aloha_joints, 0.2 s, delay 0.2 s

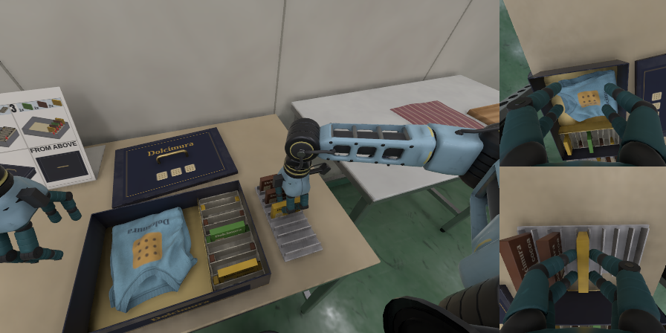R joints 89 62 -98 119 -96 82 59, 412 -225 67, 0 0 -100, -100 1 0, 14, tips 18 -15 131, 19 15 131, -19 16 131, -19 -15 131. L joints 102 69 -90 120 -81 97 42, 403 263 191, 0 0 -100, 99 -17 0, 59, tips 18 38 131, 19 -38 131, -19 -38 131, -19 38 131. Torso joints 653. Base. Head -17 46. Camera 130 -24 554, 66 -21 -72, -30 -95 0
[1.780, 1.208, -1.565, 2.100, -1.408, 1.701, 0.735, 0.53, 0.018, 0.038, 0.131, 0.019, -0.038, 0.131, -0.019, -0.038, 0.131, -0.019, 0.038, 0.131, 1.545, 1.074, -1.715, 2.076, -1.668, 1.432, 1.024, 0.12, 0.018, -0.015, 0.131, 0.019, 0.015, 0.131, -0.019, 0.016, 0.131, -0.019, -0.015, 0.131, 0.653, 0.000, 0.000, 0.000, -0.303, 0.805]

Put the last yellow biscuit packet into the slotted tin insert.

[1.780, 1.208, -1.565, 2.100, -1.408, 1.701, 0.735, 0.53, 0.018, 0.038, 0.131, 0.019, -0.038, 0.131, -0.019, -0.038, 0.131, -0.019, 0.038, 0.131, 1.545, 1.074, -1.715, 2.076, -1.668, 1.431, 1.024, 0.00, 0.018, -0.003, 0.126, 0.019, -0.001, 0.124, -0.019, 0.000, 0.124, -0.019, 0.000, 0.125, 0.653, 0.000, 0.000, 0.000, -0.303, 0.805]
